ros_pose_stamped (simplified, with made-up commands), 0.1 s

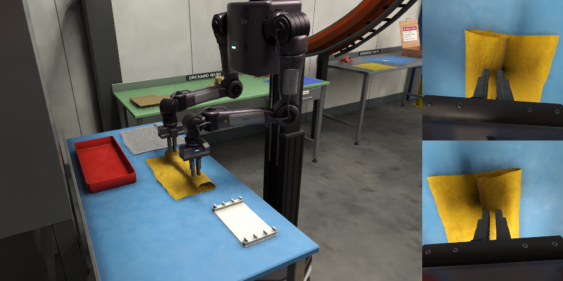R 394 -178 58, 0 0 -100, -100 1 0, 9. L 395 78 57, 0 0 -100, 100 -1 0, 12. Base. Camera 856 1140 677, -42 -82 -39, -89 46 -3
right_pose: {position: {x: 0.3937, y: -0.1776, z: 0.0575}, orientation: {x: -0.704, y: 0.710, z: 0.001, w: 0.002}}
right_gripper: {position: 0.0094}
left_pose: {position: {x: 0.3949, y: 0.0782, z: 0.0566}, orientation: {x: -0.710, y: -0.705, z: 0.002, w: 0.000}}
left_gripper: {position: 0.0124}
base: {forward: 0.0000, left: 0.0000, turn_left: 0.000}

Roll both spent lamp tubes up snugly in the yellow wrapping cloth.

right_pose: {position: {x: 0.3595, y: -0.1763, z: 0.0565}, orientation: {x: -0.704, y: 0.710, z: 0.000, w: 0.002}}
right_gripper: {position: 0.0124}
left_pose: {position: {x: 0.3612, y: 0.0799, z: 0.0555}, orientation: {x: -0.710, y: -0.705, z: 0.001, w: 0.000}}
base: {forward: -0.0001, left: 0.0000, turn_left: 0.000}
